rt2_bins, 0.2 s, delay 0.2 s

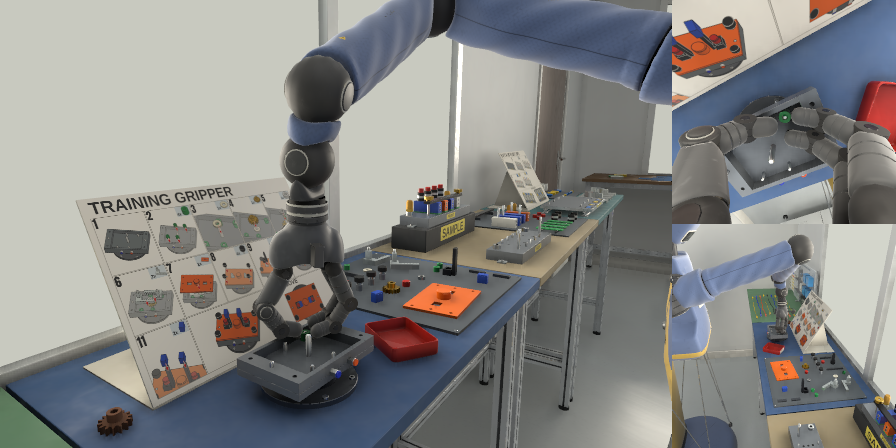R 614 148 47, 5 -2 -100, -50 -87 -1, 11, tips 0 -19 158, 15 18 158, -15 12 159. Base. Camera 185 646 342, 59 -79 -19, -80 -60 -1

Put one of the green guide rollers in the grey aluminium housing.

0 128 124 142 127 128 126 229 128 128 128 128 128 128 128 133 128 128 128 128
